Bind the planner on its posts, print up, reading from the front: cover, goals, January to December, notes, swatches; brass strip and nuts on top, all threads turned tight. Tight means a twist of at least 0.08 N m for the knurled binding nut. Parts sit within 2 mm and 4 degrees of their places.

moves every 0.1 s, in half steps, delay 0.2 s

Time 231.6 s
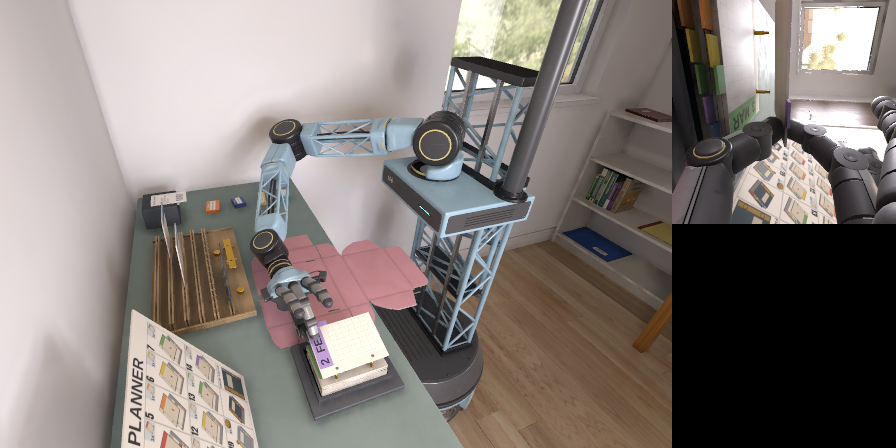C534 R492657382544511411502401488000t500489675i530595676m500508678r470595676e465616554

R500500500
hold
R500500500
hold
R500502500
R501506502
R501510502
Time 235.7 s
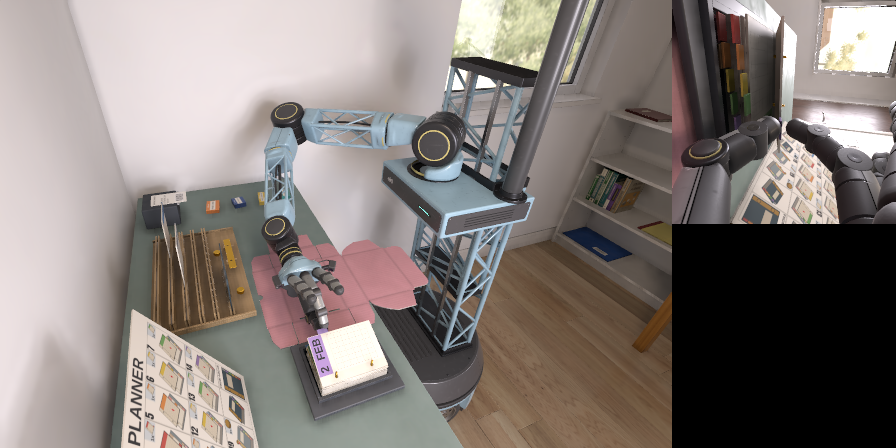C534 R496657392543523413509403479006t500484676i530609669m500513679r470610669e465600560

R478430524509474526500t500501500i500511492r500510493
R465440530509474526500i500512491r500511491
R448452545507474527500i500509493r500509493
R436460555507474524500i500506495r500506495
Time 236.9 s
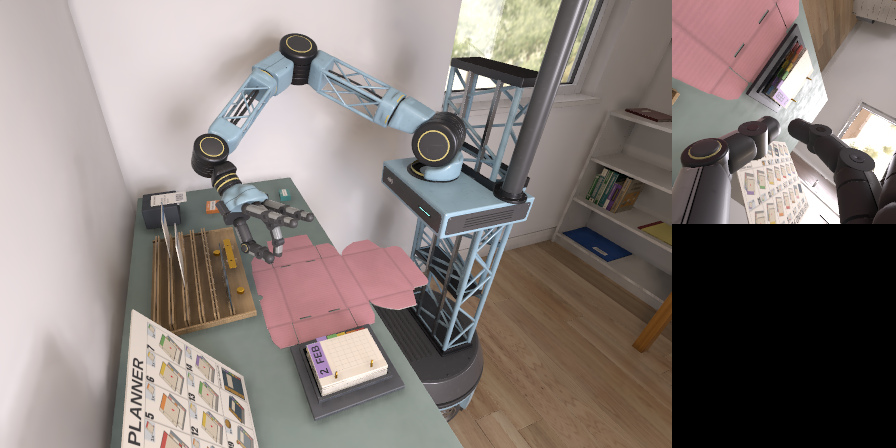C534 R462632424557564448568428485007t500484676i530623659m500514679r470623659e473549557

R420490567509478523500r500503497
R420492567508478521500
R420492567506478523500
R420490567507478524500
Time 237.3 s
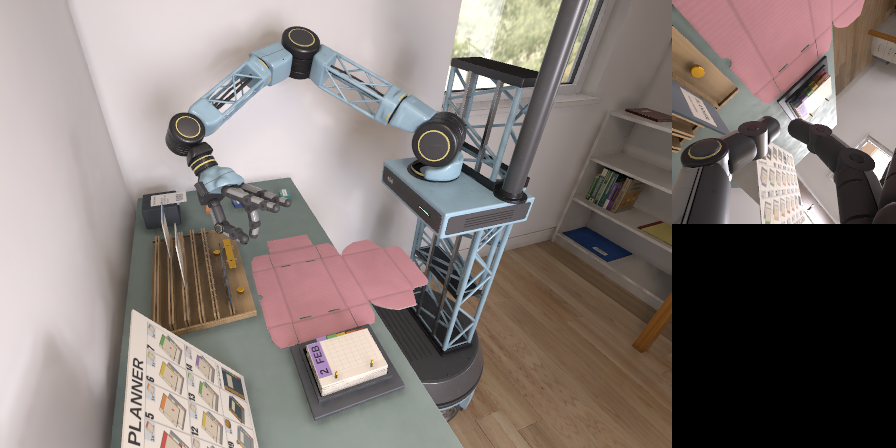C534 R447630437553574459579439492007t500484676i530623659m500514679r470623659e474545556

R421490569509478523500
R421490569509480523500
R420492567509480523500
R421492569509478523500
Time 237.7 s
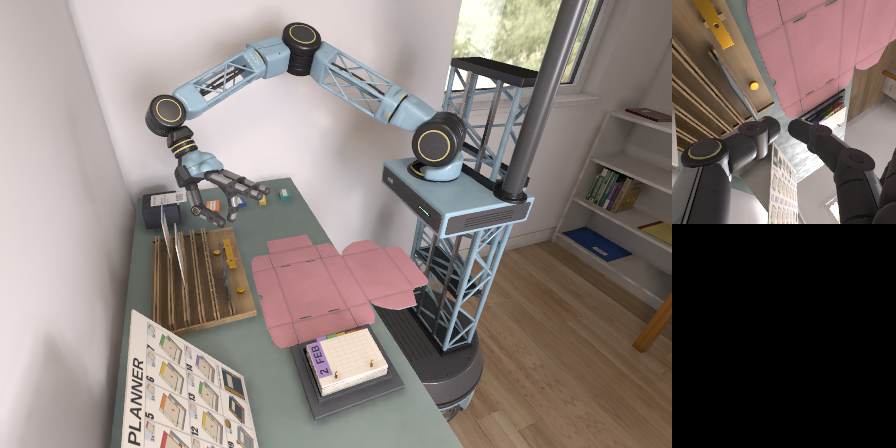C534 R430628452546584471588453503007t500484676i530623659m500514679r470622659e475543554

R422492566507478524500
R420492567507478524500
R421490569509478523500
R421492564509480523500
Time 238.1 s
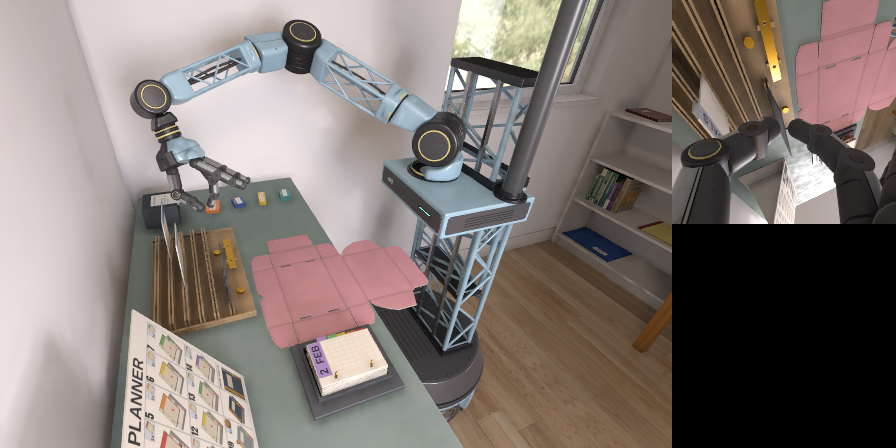C534 R411625469534592482594469517007t500484676i530623659m500514679r470622659e475541553

R418496564507480524500e496504498
R416502561506480523500e490514497
R411518544506484518500e480528482
R411530524506488515500e470538465
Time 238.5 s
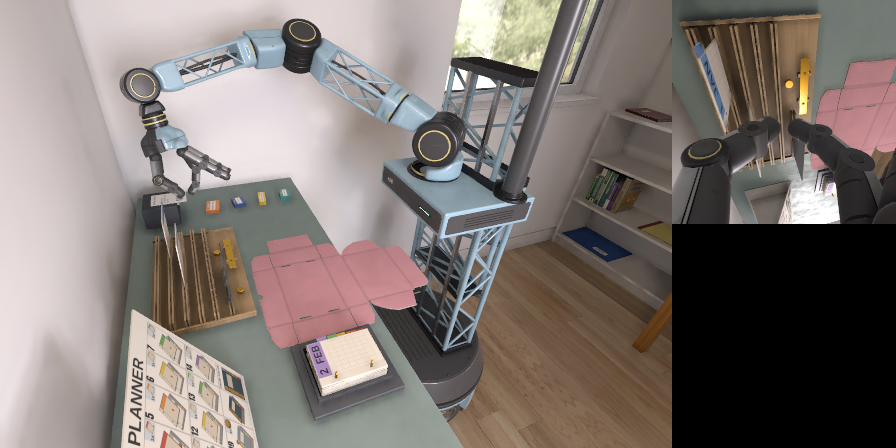C534 R393624483521597491594483530007t500484676i530623659m500514679r470622659e474542552

R427538501
R447534488
R472522488
R489510495
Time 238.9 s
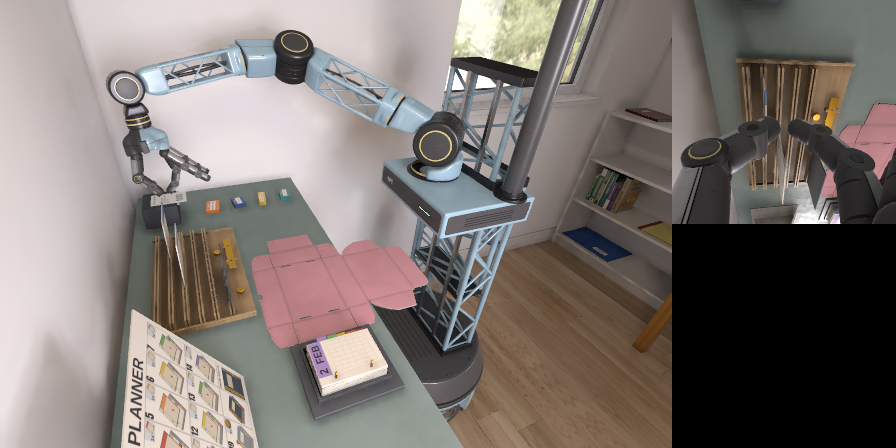C534 R378628487514599495592488536007t500484676i530623659m500514679r470622659e469549546

hold
hold
hold
hold
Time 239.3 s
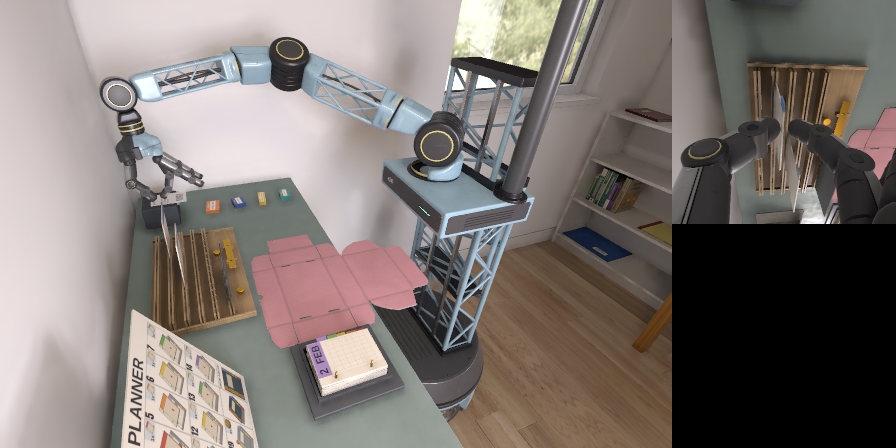C534 R374631486513599496593489536007t500484676i530623659m500514679r470622659e467552543

R503516500
R504532499
R504540502
R501536502
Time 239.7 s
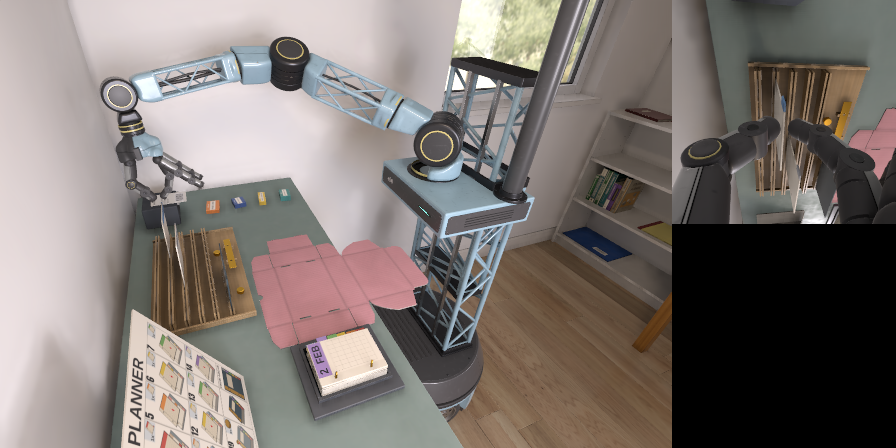C534 R374632486513599496593489536007t500484676i530623659m500514679r470622659e467552543

R501528502
R502522499
hold
R500504500
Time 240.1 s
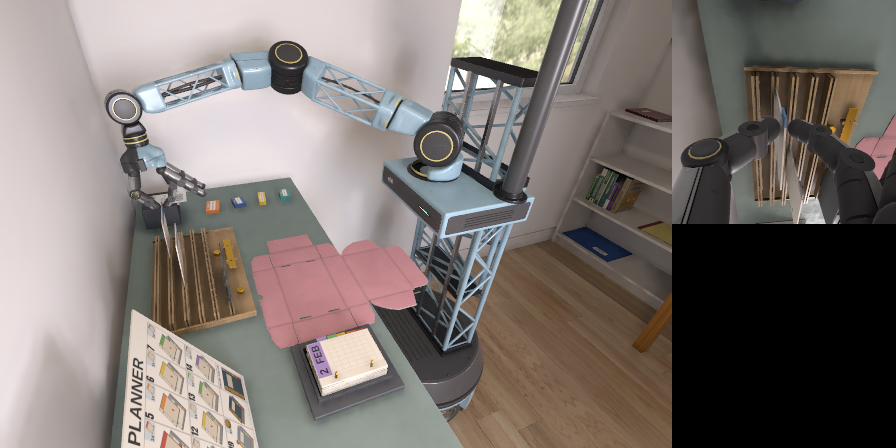C534 R375641486513599496593489536007t500484676i530623659m500514679r470622659e466555544

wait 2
Rt500502500i500502498m500497500r500502498
R500500500t500506500m500493500
R500502500m500493499
R500500500t500505500m500495499r500503497
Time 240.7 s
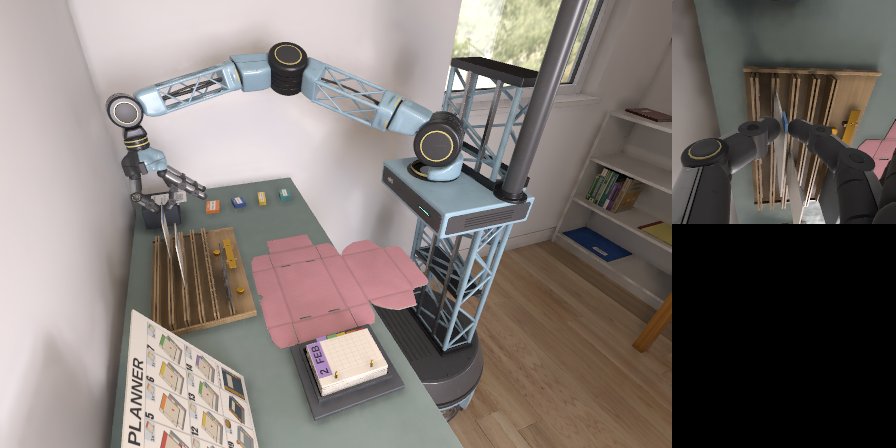C534 R375642486513599496593489536006t500484676i530623659m500514679r470622659e466555544

R500494500t500506497i500501499m500489495r500502498
R500486500t500512493i500498502m500478488r500498501
R502466499t500518490i500494505m500471483r500495504e504490502
R502446499t500517491i500492506m500472484r500493505
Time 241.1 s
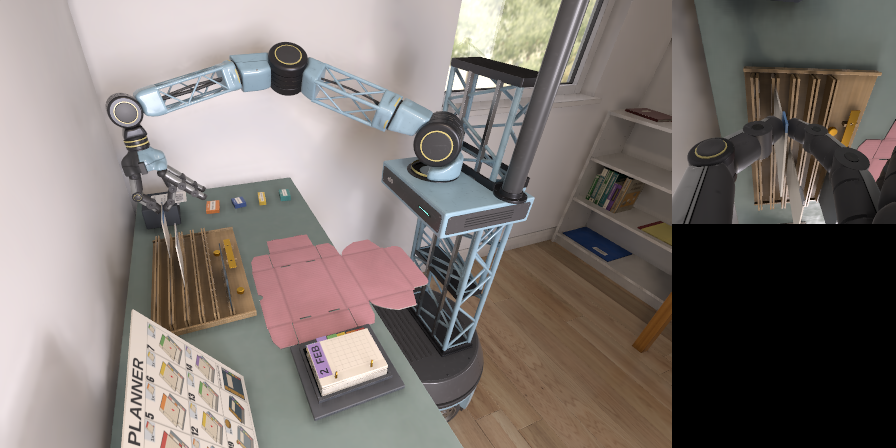C534 R375641486513599496593489536000t500488676i530621660m500510679r470620661e466555544

R501424502500498500500i500492506m500472485r500495504
R500408500t500517492i500494504r500497502
R500400500
R500402500e511466485
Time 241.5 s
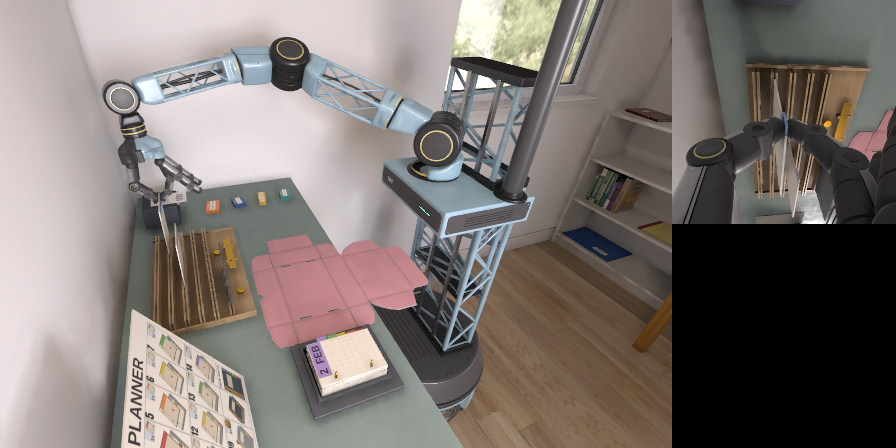C534 R375631486513599496592490537000t500489675i530611668m500509678r470609670e467551544

R506402501i500503498r500501499e512468489
R516406506
R539418516
R555436522
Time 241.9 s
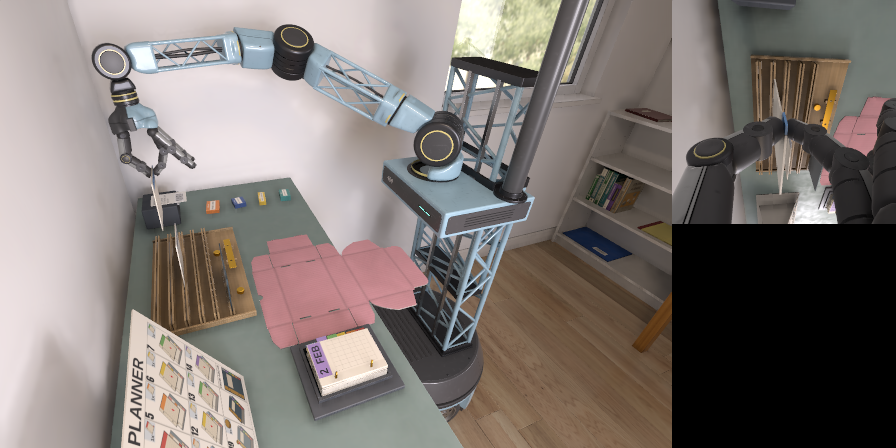C534 R375607487513599495592490537000t500489675i530605672m500509678r470604673e471540541

R542462517
R516488506
hold
hold
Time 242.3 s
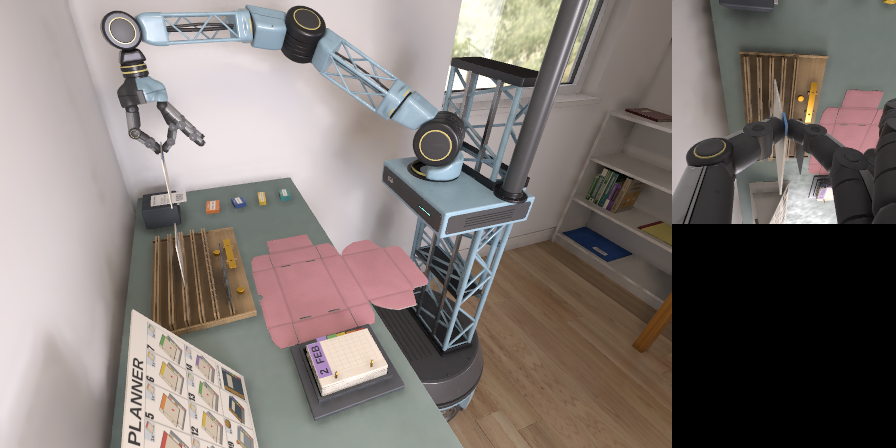C534 R384595490512599496592490537000t500489675i530606672m500509678r470603673e478532547

R501498502
hold
R514500482496500498500t500513494i500502499m500479490
R544500451488496494500t500509496m500484493
